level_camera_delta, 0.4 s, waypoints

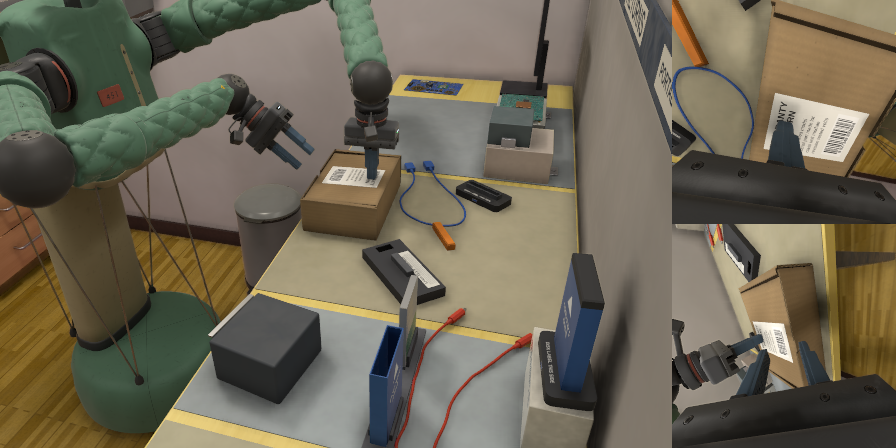R -98 584 1203, 73 64 -22, -61 77 19, 41. L 58 618 1178, 0 100 0, -96 0 29, 0. Base. Camera 711, -2 54 84, 100 4 0

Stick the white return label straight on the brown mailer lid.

R437481489500500501518 L463491511 B499501500
